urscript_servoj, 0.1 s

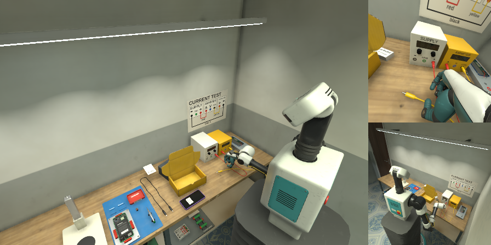R joints -5 19 105 12 -58 44, 452 -318 51, 18 32 -93, 86 -51 -1, 12, tips 17 28 107, 17 66 108, 6 43 74, -10 40 66, -21 39 60. Torso joints 426. Base. Camera -76 586 999, 63 -60 -50, -70 -71 -4
servoj([-0.0844, 0.3346, 1.8242, 0.2048, -1.0106, 0.7731])
rq_move(223)
set_thumb([0.017, 0.028, 0.107])
set_index([0.017, 0.066, 0.108])
set_middle([0.006, 0.043, 0.074])
set_ring([-0.010, 0.040, 0.066])
set_little([-0.021, 0.039, 0.060])
set_torso([0.426])
set_base([0.000, 0.000, 0.0000])

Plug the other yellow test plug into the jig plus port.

servoj([-0.0913, 0.3259, 1.8159, 0.2194, -0.9862, 0.7272])
rq_move(222)
set_thumb([0.017, 0.027, 0.106])
set_middle([0.006, 0.044, 0.074])
set_base([0.000, 0.000, 0.0001])
